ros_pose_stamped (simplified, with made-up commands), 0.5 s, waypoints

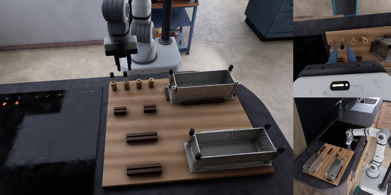R 407 -90 140, 0 0 -100, 0 100 0, 29. Base. Camera 990 -39 626, -65 3 -76, 8 100 -2
pose: {position: {x: 0.4066, y: -0.0902, z: 0.1401}, orientation: {x: 0.002, y: -1.000, z: -0.001, w: 0.000}}
gripper: {position: 0.0293}
base: {forward: 0.0000, left: 0.0000, turn_left: 0.000}

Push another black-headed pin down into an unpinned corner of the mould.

pose: {position: {x: 0.4066, y: -0.0900, z: 0.1079}, orientation: {x: 0.001, y: -1.000, z: 0.000, w: 0.000}}
base: {forward: 0.0002, left: 0.0000, turn_left: 0.000}
